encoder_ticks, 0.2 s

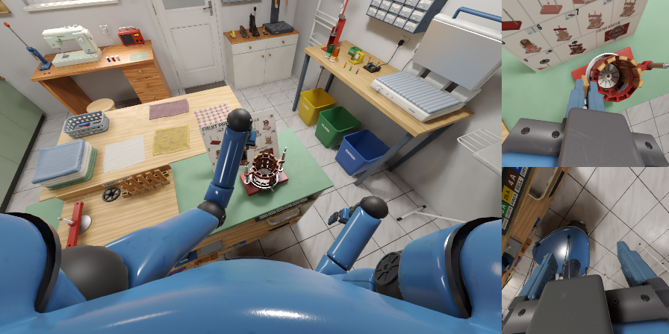R joints 40 -9 121 0 -112 -20, 300 -400 950, 0 0 -100, -34 -94 0, 94. L joints -22 30 104 -6 -114 10, 588 29 1142, 35 -4 -94, -15 -99 -1, 9. Torso joints 790. Base. Camera 101 1 1704, 56 1 -83, 1 -100 0
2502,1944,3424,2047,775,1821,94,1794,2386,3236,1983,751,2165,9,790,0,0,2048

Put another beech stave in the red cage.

2502,1944,3423,2048,775,1821,94,1737,2398,3228,2029,756,2115,0,790,0,0,2048
